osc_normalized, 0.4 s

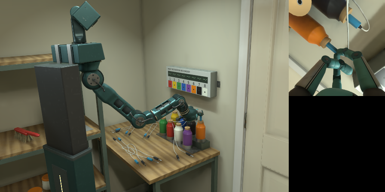R 665 -318 226, 92 -21 -33, 34 3 94, 14, tips 0 29 107, 8 4 151, -6 4 151. Base. Camera -727 -948 755, 77 59 -25, 60 -80 -5

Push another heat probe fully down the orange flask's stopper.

[0.000, 0.000, 0.000, 0.000, 0.000, 0.000, 0.56, 0.000, 0.000, 0.000, 0.184, 0.105, 0.045, -0.179, 0.102, 0.044, 0.000, 0.000, 0.000]
